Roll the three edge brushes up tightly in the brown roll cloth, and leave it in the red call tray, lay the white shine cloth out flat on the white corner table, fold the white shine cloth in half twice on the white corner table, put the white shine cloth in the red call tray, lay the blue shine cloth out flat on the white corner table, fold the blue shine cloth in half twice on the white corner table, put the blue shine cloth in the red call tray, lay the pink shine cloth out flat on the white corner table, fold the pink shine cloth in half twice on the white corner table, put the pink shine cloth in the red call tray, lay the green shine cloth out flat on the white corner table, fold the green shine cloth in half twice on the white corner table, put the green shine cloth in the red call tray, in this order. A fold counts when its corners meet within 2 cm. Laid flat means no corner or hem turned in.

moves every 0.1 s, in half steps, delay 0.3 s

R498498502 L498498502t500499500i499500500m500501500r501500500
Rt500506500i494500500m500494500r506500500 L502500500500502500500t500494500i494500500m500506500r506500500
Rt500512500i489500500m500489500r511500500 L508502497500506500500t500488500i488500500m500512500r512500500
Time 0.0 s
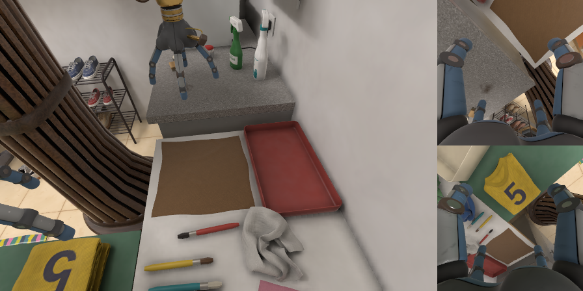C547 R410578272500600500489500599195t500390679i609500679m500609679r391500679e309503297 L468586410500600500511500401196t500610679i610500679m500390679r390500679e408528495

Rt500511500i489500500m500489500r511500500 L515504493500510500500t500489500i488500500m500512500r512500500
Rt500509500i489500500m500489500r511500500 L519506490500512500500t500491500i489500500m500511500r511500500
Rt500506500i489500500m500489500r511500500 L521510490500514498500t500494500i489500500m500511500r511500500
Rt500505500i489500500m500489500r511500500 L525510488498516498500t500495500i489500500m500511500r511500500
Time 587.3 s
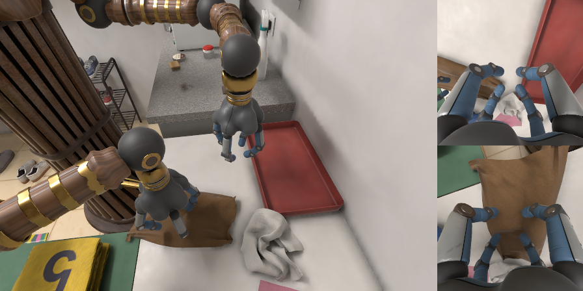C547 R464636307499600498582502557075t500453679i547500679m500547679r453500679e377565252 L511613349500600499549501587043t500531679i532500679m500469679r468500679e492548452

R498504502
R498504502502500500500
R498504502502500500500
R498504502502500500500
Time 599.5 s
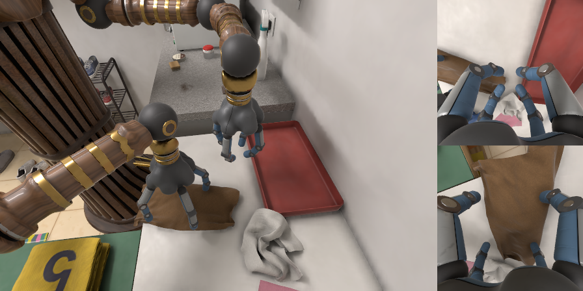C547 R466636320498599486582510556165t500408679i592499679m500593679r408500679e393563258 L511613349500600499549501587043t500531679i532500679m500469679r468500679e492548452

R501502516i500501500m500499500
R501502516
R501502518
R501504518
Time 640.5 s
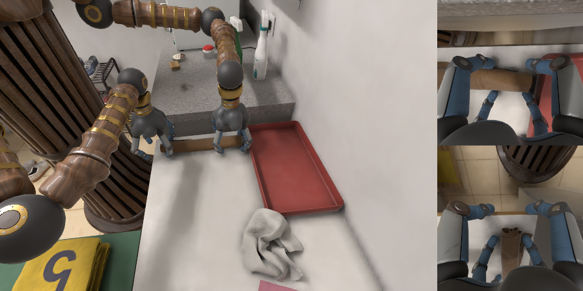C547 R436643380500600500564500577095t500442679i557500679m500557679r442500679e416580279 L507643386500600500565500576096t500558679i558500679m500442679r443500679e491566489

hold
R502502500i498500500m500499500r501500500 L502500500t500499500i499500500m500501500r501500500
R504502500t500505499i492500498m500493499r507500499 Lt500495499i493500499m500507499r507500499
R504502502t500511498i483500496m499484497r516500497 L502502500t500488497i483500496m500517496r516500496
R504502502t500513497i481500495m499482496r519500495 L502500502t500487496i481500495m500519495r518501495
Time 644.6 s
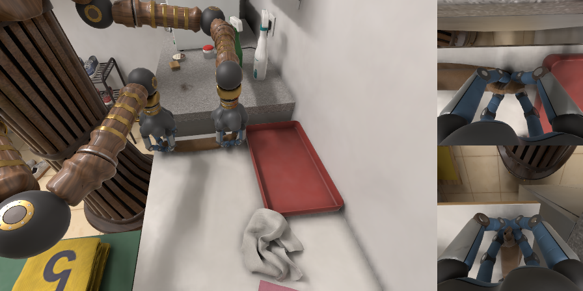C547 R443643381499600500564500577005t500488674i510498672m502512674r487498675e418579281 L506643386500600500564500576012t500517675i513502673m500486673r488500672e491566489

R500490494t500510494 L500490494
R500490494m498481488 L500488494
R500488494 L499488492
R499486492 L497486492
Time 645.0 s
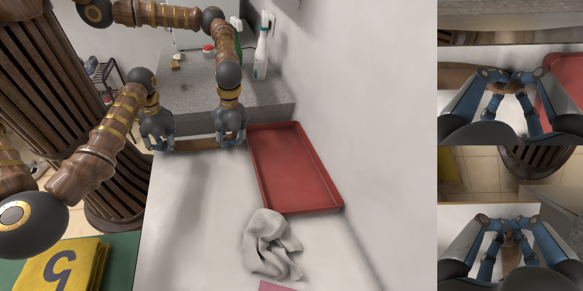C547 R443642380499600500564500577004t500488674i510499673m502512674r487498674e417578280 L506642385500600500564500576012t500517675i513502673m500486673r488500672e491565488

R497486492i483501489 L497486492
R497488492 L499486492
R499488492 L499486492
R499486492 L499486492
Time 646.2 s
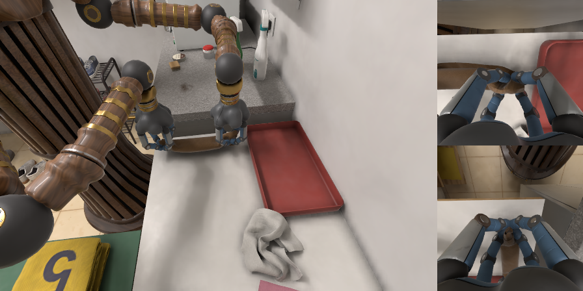C547 R443635375499600500564500577004t500488674i510499673m502512674r487498674e415575276 L507635380500600500564500576012t500517675i513502673m500486673r488500672e492562483

hold
hold
hold
R498498500
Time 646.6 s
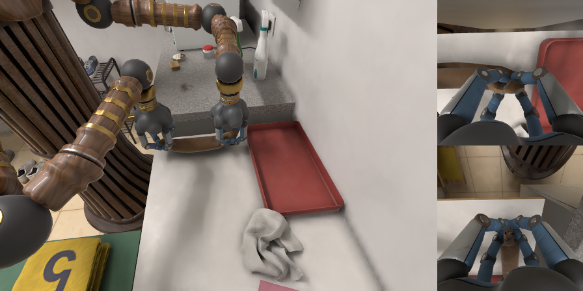C547 R443634375499600500564500577004t500488674i510499673m502512674r487498675e415574276 L507634380500600500564500576012t500517675i513502673m500486673r488500672e492562483

R501496492500498500500 L502496498500498500500
R507494483500496500500 L505494492500496500500
R510492475500494500500 L509492487500494500500
R512490469500492500500 L511490485500492500500
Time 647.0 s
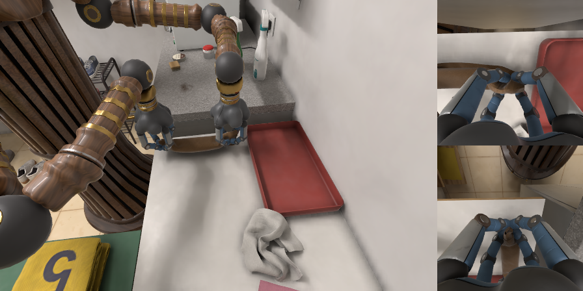C547 R443634374499600500564500577004t500488674i510499673m502512674r487498675e415574275 L507634379500600500564500577012t500517675i513502673m500486673r488500672e492561482

R513488465500492500500 L513488483500492500500e502492480
R515488461500492500500 L513486483500492498500e504486474
R519488458500490498500 L515486483500490498500
R521486458500488498500 L515486483500488500500
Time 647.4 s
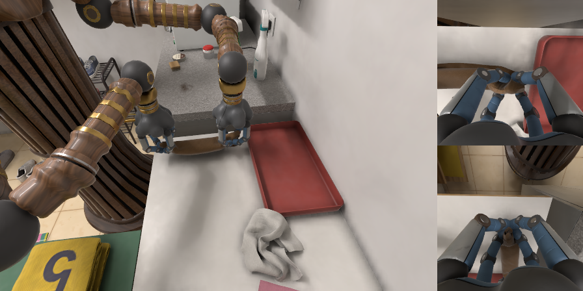C547 R446633368499600500560500580004t500488674i510499673m501512674r487497674e410572271 L509632376500600500560500580012t500517675i513502673m500486673r488500672e493560479

R521486458498488500500e480478480 L515488485500488500500
R521488460498488500500e482478481 L515488489500488498500
R523488464500486500500 L515488493500486498500
R521488466500486500500 L514488497498486500500
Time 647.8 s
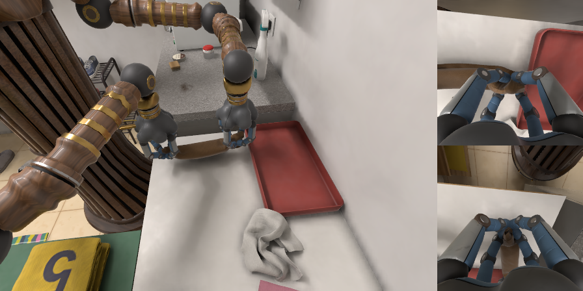C547 R451630359500600500553500585004t500488674i510499673m501512674r487497674e405568266 L513630372500600500554500584012t500517675i513502673m500486673r488500672e493558474

R524490468500486500500 L514488501498484500500
R528490470498482498500 L515490507500482500500
R532490467498480498500 L515490509500480500500
R535490465500478500500 L515490513500478498500
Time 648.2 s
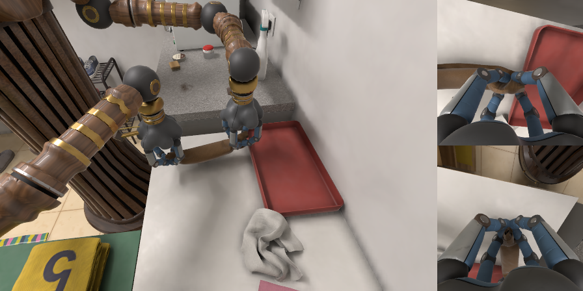C547 R456628351499600500544500590004t500488674i510499673m501512674r487497674e401565263 L517628371500600500544500590012t500517675i513502673m500486673r488500672e493558473

R539490465500476500500 L513490515500474498500
R541490467500474498500e504482500 L511490517500472500500e500492504
R544490468500472498500e506482502 L512490519500472500500
R545490466498470498500e510488505 L512490519500472500500
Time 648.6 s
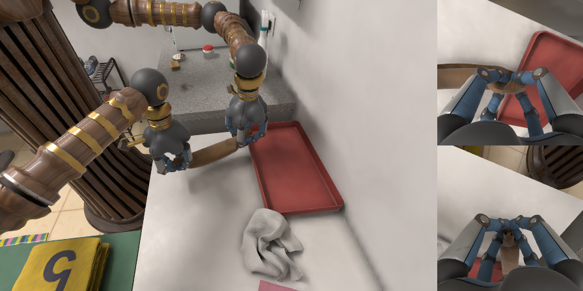C547 R464626343499600500529500596004t500488674i510499673m501512674r487497674e400562262 L520626373501600500529500596012t500517675i513502673m500486673r488500672e493557474

R550492470498470498500e515488507 L510492519500472500500
R550494472500472500500e519490511 L508494519500472500500
R550494476500474500500e521492512 L508494519500472500500
R551494480500474498500e523494514 L506494520500474500500
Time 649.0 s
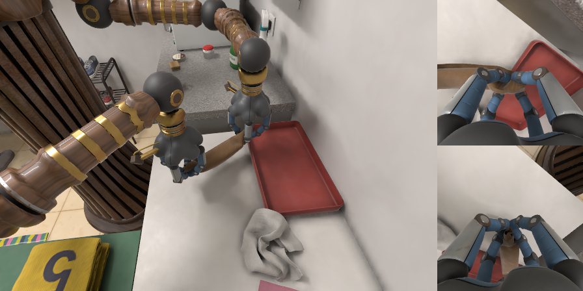C547 R474624335499600500507500600004t500488674i509499673m501512674r487497674e402559262 L523624376500600500507500600012t500517675i513502673m500486673r488500672e493556477

R549494484500474498500e525492516 L506494520500474500500
R549494486498476498500e528492518 L506494520500474500500
R551496488498474498500e532490522 L504496520500474500500
R553498488500474498500m499480487 L501498518500474500500
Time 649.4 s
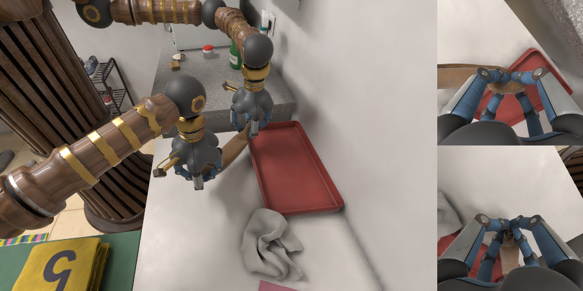C547 R486624330499600500486500599004t500488674i509499673m501512674r487496674e406556265 L525623380500600500486500599012t500517675i513502673m500486673r489500672e493556480

R553496490500474498500 L501496516500474500500
R553496490500474498500 L501496514500474500500
R556496492498474498500 L501496514500474500500
R556496494498474496500 L501496512500474500500
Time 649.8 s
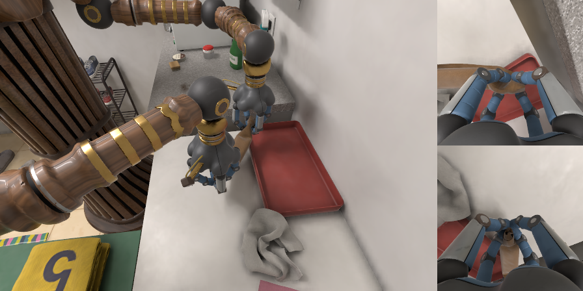C547 R498623327499600500466500594004t500488674i509499673m501512674r487496674e413555269 L526623384500600500466500594012t500517675i513502673m500486673r489500672e493557483

R554496496500476496500e535492531 L501496510500476500500
R554496496500476498500e539490537 L503498508500478500500
R552496498500478498500e539494539 L505498508500478500500
R550498500500482498500 L507498507500480500500
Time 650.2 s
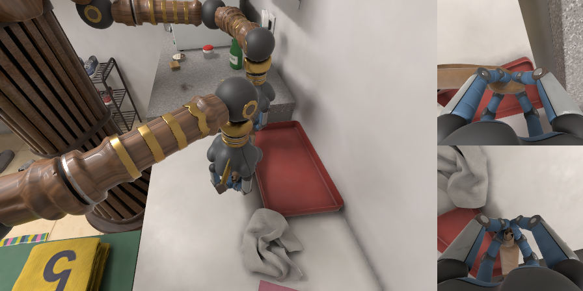C547 R511623325499600500448500585004t500488674i509499673m500512674r488496674e420553276 L527622386500600500448500586012t500517675i513502673m500486673r489500672e492558485

R546498502498484498500 L511498507500484500500
R544498504498486498500 L512498505500486500500
R543498505500488496500 L514498505500486500500
R540498503500488496500 L518498505500488498500
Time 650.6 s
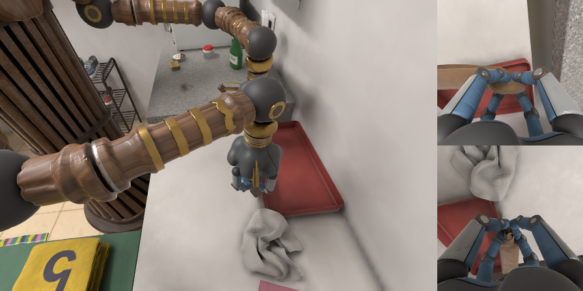C547 R523623325499600500435499576004t500488674i509499673m500512674r488496674e428552284 L528622388500600500435500576012t500517675i513502673m500486673r489500672e492558486

R540500503500490494500 L518500505500490496500
R543500505500492494500 L520502504500490494500e502496494
R541502505499492492500 L522502504500492494500e502494494
R539502505499492492500 L522502502499492492500
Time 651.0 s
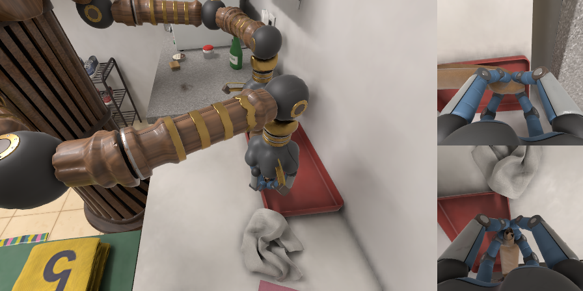C547 R533623325500600500428500569004t500488674i509499673m500512674r488496674e434552292 L532622389500600500428500570012t500517675i513502673m500486673r489500672e492558485

R536504503499492492500e523500536 L522502502499492492500
R536504503499494490500e517500531 L522502504501494492500
R532504503499496490500 L522504504501496492500
R528504504501498492500 L522506502499498492500
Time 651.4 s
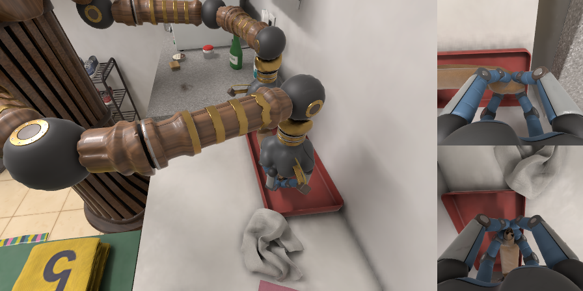C547 R543624326504600500424503564004t500488674i509499673m500512674r488496674e439552299 L538624389505600500424504565012t500517675i513502673m500486673r489500672e492557485

R526506502501500492500 L526506502499500492500
R526506502499500490500 L526506502501500492500
R526508504499500490500 L526508502501500492500
R526510502501500490500 L526510502501500492500
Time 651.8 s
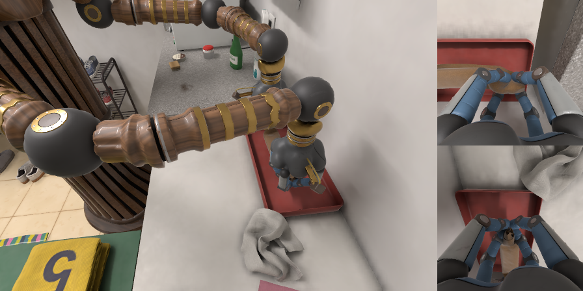C547 R550625327510600501422507563004t500488674i509499673m500512674r488496674e441553303 L544625390510599501422508563012t500517675i513502673m500486673r489500672e492557485

R526512502501500490500 L526512504501500490500
R524514502499500490500 L524514504499500490500
R522514504499500490500 L524514502499500490500
R520512502501500492500 L522512502501500492500
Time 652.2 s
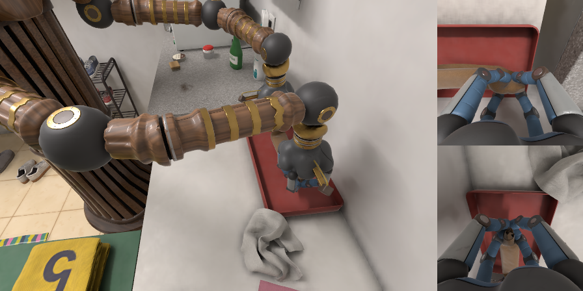C547 R557628328516599501423512562004t500488674i509499673m500511674r488496674e443555307 L551628391516599502423511563012t500517675i513502673m500485673r489500672e492558483

R518510503501500492500 L518510503501500492500e501500490
R516508501501500492500 L516508503499500492500
R512506501500500494500 L512506501500500494500
R506504502500500496500 L508504501
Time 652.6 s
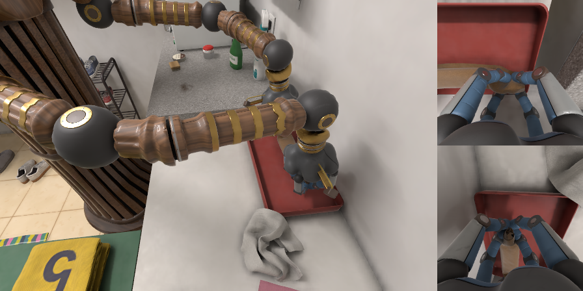C547 R563631328522598502424516562003t500488674i509499673m500511674r488496674e444557310 L557631392522598503424515563012t500517675i513502672m500485673r489500672e492559483

R502502502500500496500 L502502500500500498500
hold
hold
hold
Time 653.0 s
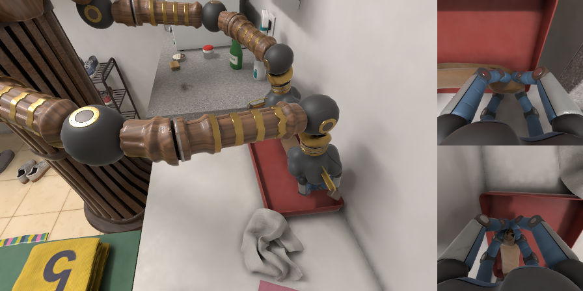C547 R566633329525597502424518562003t500488674i509499673m500511674r488496674e445558311 L560633392525597503424518563012t500517675i513502672m500485673r489500672e492559482

hold
hold
R494496498
hold
hold
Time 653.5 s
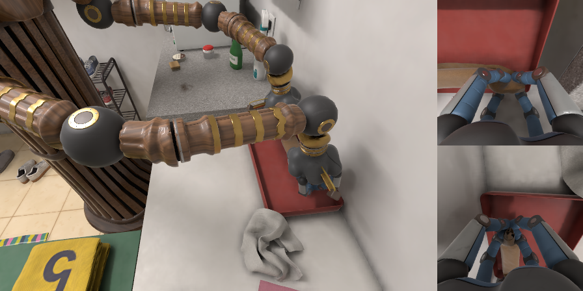C547 R567633329526597502424519562003t500488674i509499673m500511674r488496674e444559311 L560633392525597502424518563012t500517675i513502672m500485673r489500672e492559483

hold
R496498500
R498500500 L500498502
R500500500 L504500502500500498500
R504500502502500498500 L506502502
R504502500 L506504502502500498500
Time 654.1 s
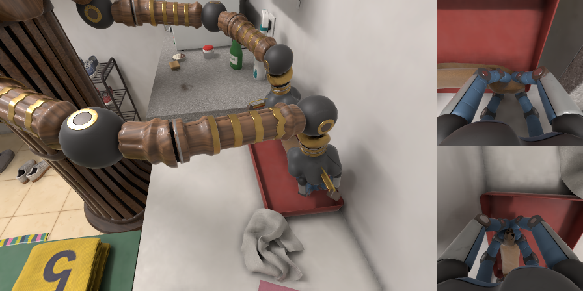C547 R566633329526597502424519562003t500488674i509499673m500511674r488496674e444559311 L560633392525597502424518563012t500517675i513502672m500485673r489500672e492559483

R504504500500500496500 L506502500502500496500
R506504502 L506502500
R506502502 L506502502
R504502502500500496500 L508504501500500496500
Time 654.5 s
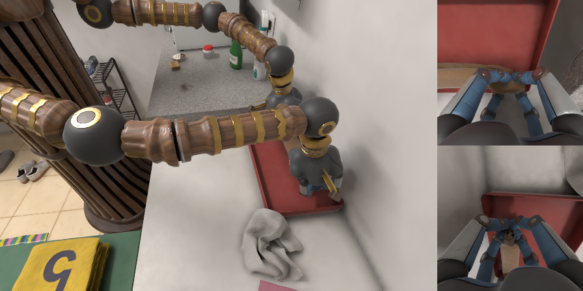C547 R568634329527596503424519563003t500488674i509499673m500511674r488496674e445559312 L562634392527596503425519563012t500517675i513502672m500485674r489500672e492560482

R504502502 L508504501
R504504498 L506502502
R504504502502500496500 L506502502500500498500
R502504500 L504504502500500496500
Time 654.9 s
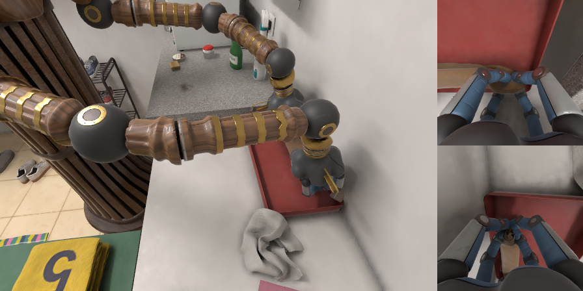C547 R570635329529596502425521562003t500488674i509499673m500511674r488496674e446560314 L564635392529596503425520563012t500517675i512502672m500485674r489500672e492560481

R502502500 L502504500
R500502502500500498500 L502504500
R498504502 L500504500500500498500
R498504500500500498500 L500504500
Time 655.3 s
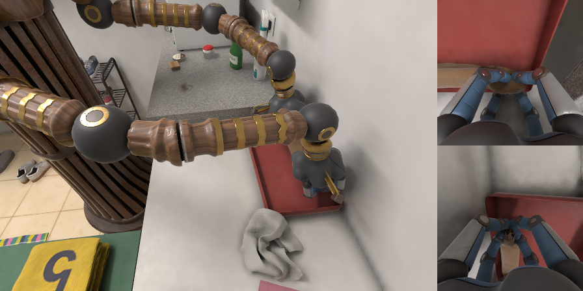C547 R572637329530595503425522563003t500488674i509499673m500511674r488496674e446561316 L566637393530595503426522563012t500517675i512502672m500485674r489500672e492561481

R498504500 L500504500
R496506500 L500506500
R496506500500500498500 L500506500500500498500
R498504500e508498519 L498504500
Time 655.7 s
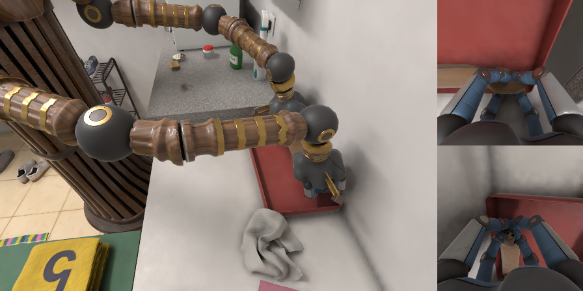C547 R573638329531595503425523563003t500488674i509499673m500511674r488496674e446562317 L566638393531595503426522563012t500517675i512502672m500485674r489500672e492562481

R496502500 L498504500
R496500500 L498504502
R496502498 L498502500
R496502500 L498502500
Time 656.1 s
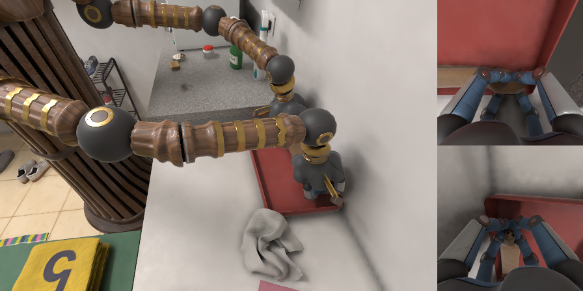C547 R573640329532595503426523563003t500488674i509499673m500511674r488496674e446561317 L567639392532595503426523563012t500517675i512502672m500485674r489500672e492563481

hold
hold
hold
hold
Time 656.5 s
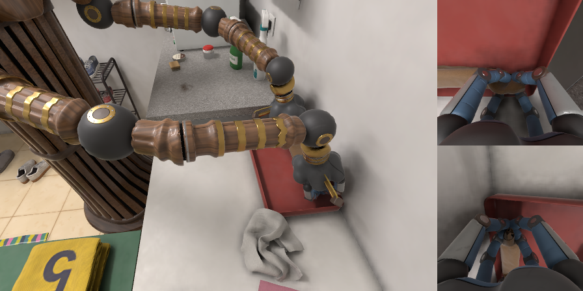C547 R573641329532595503426523563003t500488674i509499673m500511674r488496674e447562318 L567641393532595503426523563012t500517675i512502672m500485674r489500672e492564481

Rt500509494i485501490m500482488r518504488 Lt500489494i485498491m500517490r514500491
R496498498t500499499i497501497m500494495r506504495 Lt500498498i496498497m500506496r502500497
Rt500483503i518501503m500516502r485504502 Lt500514502i516498504m500486503r483500504
Rt500472505i529501506m500529505r472504505 Lt500524504i528498506m500474505r471500506
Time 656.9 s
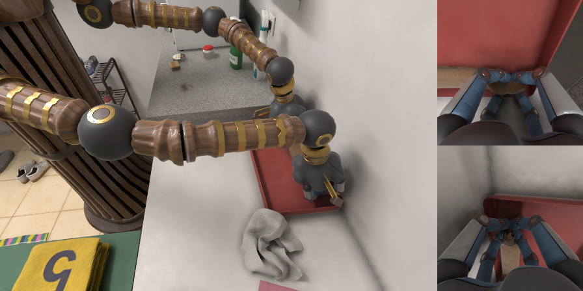C547 R573641329532595503426523563003t500488674i509499673m500511674r488496674e446562318 L567641393532595503426523563012t500517675i512502672m500485674r489500672e492564481

Ri532501506m500531505r470504505 Lt500524504i530498506m500472505r470500507
Rt500485502i520500504r481501503 Lt500514502i518499503m500482503r482500503
Ri511500502m500515503 Lt500510502m500493501r493500501
Ri507500501m500511502r499500500 Lt500507502i503500501
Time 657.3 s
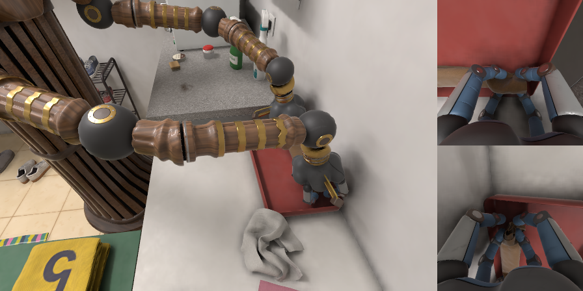C547 R574641329532595503426523563049t500464678i532500677m500532677r465500678e447562318 L567640393532595503426523563051t500535677i535501678m500465678r465500678e492563481

Ri506500502m500510503 Lt500507502
R494504498i506500502 L496504500i503500501
Lt500507502m500501500
R494504496i506501502m501508503 L494504502t500507503i503500501
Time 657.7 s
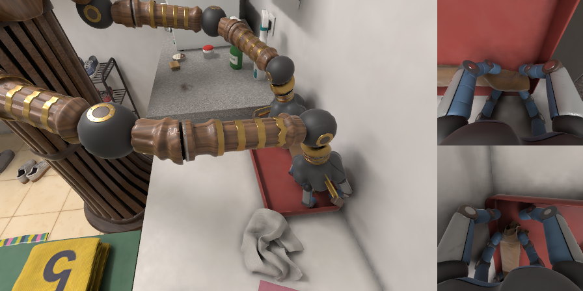C547 R574640329532595503426523563063t500458679i540500678m500541677r458500679e447562318 L567640393532595503426523563063t500540678i541500678m500458679r458500679e492563481

R492504497 Lt500505502i500500501m500502500r501500500
R492504497m502508503 L494504502t500499500i495500499m500506498r506500498
R494504494 L494504504t500497499i492500497m500508497r509500497
R494504494m503507503 L494502504i494500498m500506498r506500498e502496496
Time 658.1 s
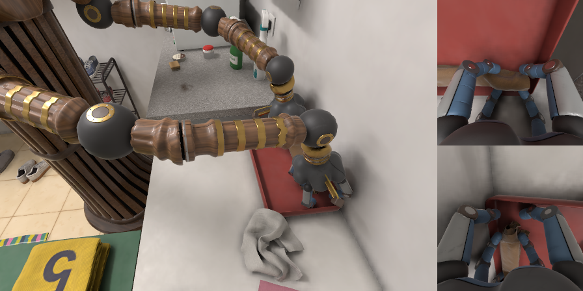C547 R573640329532595503426523563065t500458679i542500679m498542678r458500679e446562317 L567640393532595503426523563062t500540678i542500679m500459679r458500679e492563481

R494504494m504506503 L496500504500500498500t500504502i504500502m500495502r495500502e502496496
R492504495500500498500 L496500504t500507502i506500502
Ri503500501m505504502 Lt500507503m500494502r494500502
R494506494m506504502 L496500504t500507502
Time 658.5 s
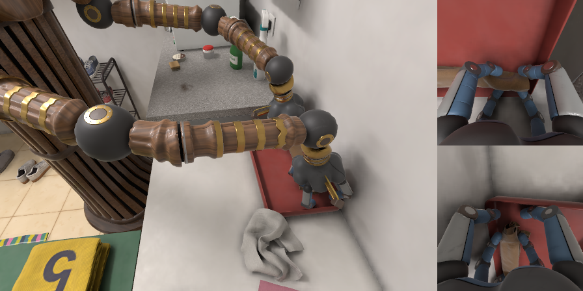C547 R573639328532595503426523563066t500458679i543500679m497544679r458500679e446561316 L566640393532595503426523563053t500537677i536500677m500464677r464500677e492562482

R493506493i502499501m506503501 L494500506t500507503i502501501
R493504493m506503501 Lt500508502
R493504491m506502501 Li501500500
Lt500508502
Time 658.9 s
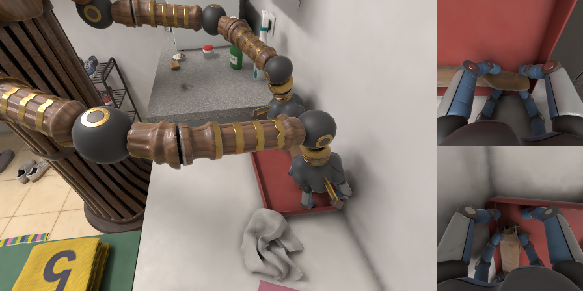C547 R573639328532595503426523563066t500458679i543501679m498544680r458500679e446562315 L566640393532595503426523563061t500539678i541500679m500459679r458500679e492562482

Rm505502501 L496502506t500508502
Ri504497500
Rm504502501 Lt500509502
Ri504496500m503502501
Ri505496501
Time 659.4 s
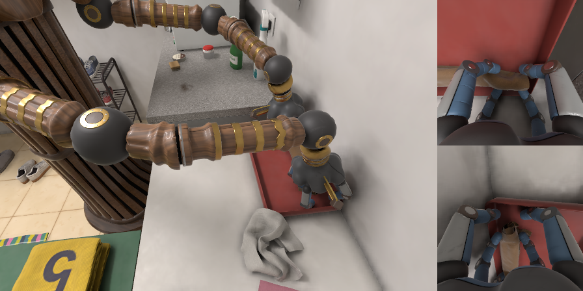C547 R572639327532595503426523563065t500458679i540502678m502543679r458500679e445562315 L565639394532595504425523563063t500541679i542500679m500458679r458500679e492562482

R495502492i505495501m502502501 L496498506
R495498492i506495501 L496496506t500509502
R493492493 L496492504t500508501
R493486493m501501500 L496486504
R493480493i507495501m499500499 L496480502t500505501
R492476495i507494501m497498499 L496476502
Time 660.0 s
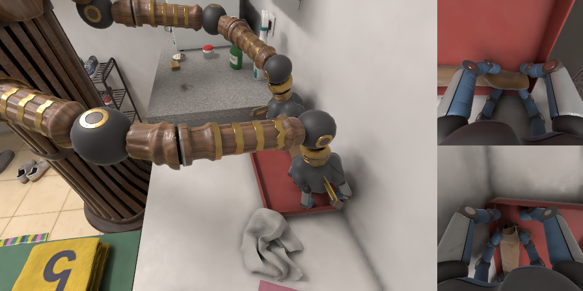C547 R572639327532595503426523563066t500458679i540501678m503543680r458500679e445561314 L565639394532595504425523563066t500544680i542500679m500458679r458500679e492562482

R492474497 L494476500t500501500
R492474499i504497501 L494476496t500498500
R492476499i499501500 L494478496t500495499
R492478501i496504500 L494478496t500494499
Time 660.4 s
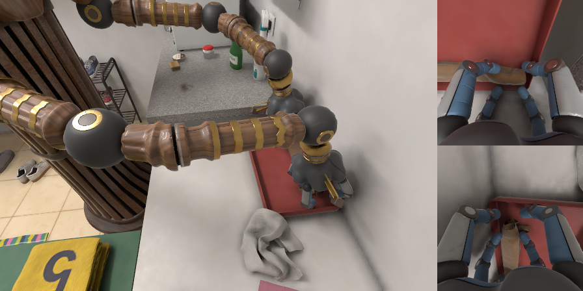C547 R571635327533594503426524563065t500458679i545496679m501543679r458500679e444560311 L565634394532595503426523563071t500549680i542500679m500458679r458500679e492560484

R488480499500502500500 L492478495
R484478497502504502500i497503499 L488478495
R477478492502504502500 L481478493500500502500e503490488
R471476490502506502500 L477478492e503488488
